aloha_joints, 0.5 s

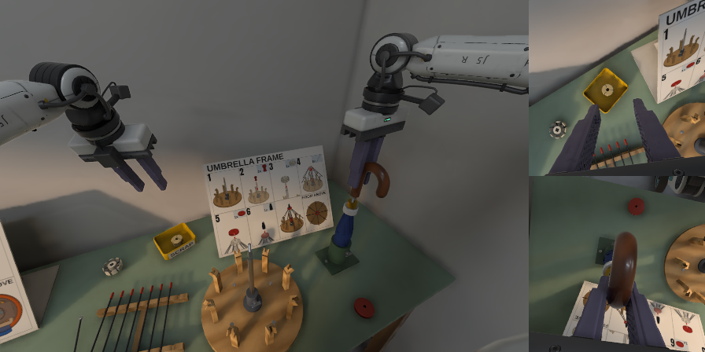R joints -30 117 34 94 -67 89 -162, 428 -436 302, 0 0 -100, -1 100 0, 22. L joints 98 4 -87 47 -88 78 17, 659 -3 285, 28 -22 -94, -45 -89 7, 45. Torso joints 372. Base. Camera 149 -41 601, 74 -39 -56, -46 -89 0
[1.717, 0.070, -1.520, 0.820, -1.542, 1.355, 0.303, 0.35, -0.522, 2.037, 0.586, 1.645, -1.165, 1.558, -2.832, 0.17, 0.372, 0.000, 0.000, 0.000]

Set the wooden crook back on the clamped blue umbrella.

[1.717, 0.069, -1.519, 0.819, -1.542, 1.356, 0.303, 0.35, -0.549, 2.035, 0.575, 1.628, -1.182, 1.526, -2.852, 0.00, 0.372, 0.000, 0.000, 0.000]
